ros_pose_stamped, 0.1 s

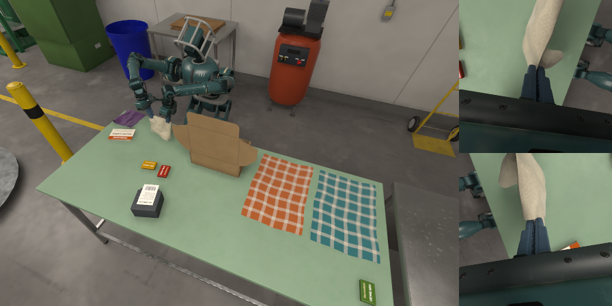R 545 -74 986, 0 22 -98, 100 0 0, 2. L 545 40 986, 0 -21 -98, -100 1 0, 2. Base. Camera 1404 739 1857, -64 -23 -74, -36 93 2
right_pose: {position: {x: 0.5451, y: -0.0735, z: 0.9864}, orientation: {x: -0.705, y: -0.701, z: -0.077, w: 0.078}}
right_gripper: {position: 0.0021}
left_pose: {position: {x: 0.5446, y: 0.0399, z: 0.9858}, orientation: {x: 0.699, y: -0.707, z: 0.072, w: 0.074}}
left_gripper: {position: 0.0019}
base: {forward: 0.0000, left: 0.0000, turn_left: 0.000}

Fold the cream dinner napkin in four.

right_pose: {position: {x: 0.5621, y: -0.0741, z: 0.9864}, orientation: {x: -0.705, y: -0.701, z: -0.078, w: 0.077}}
right_gripper: {position: 0.0000}
left_pose: {position: {x: 0.5606, y: 0.0393, z: 0.9858}, orientation: {x: 0.699, y: -0.707, z: 0.073, w: 0.073}}
left_gripper: {position: 0.0000}
base: {forward: -0.0138, left: -0.0005, turn_left: 0.000}
